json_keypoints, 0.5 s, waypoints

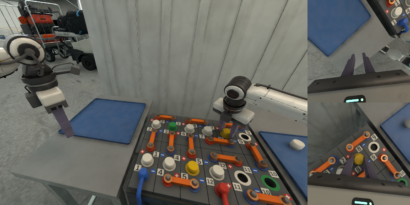R 518 -399 40, 15 -28 -95, -90 -45 -1, 36. L 498 242 152, 0 0 -100, -77 -64 0, 30. Base. Camera 156 -10 464, 83 -11 -54, -13 -99 0
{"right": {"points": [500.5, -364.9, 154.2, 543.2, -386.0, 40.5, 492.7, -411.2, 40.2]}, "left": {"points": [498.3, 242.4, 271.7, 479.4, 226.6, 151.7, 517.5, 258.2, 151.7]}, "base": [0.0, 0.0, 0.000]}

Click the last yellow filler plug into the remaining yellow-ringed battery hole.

{"right": {"points": [501.1, -365.8, 149.8, 538.6, -388.6, 35.7, 497.1, -409.4, 35.7]}, "left": {"points": [499.9, 241.3, 270.8, 480.9, 225.7, 150.8, 519.0, 257.3, 150.8]}, "base": [0.1, 0.0, 0.000]}
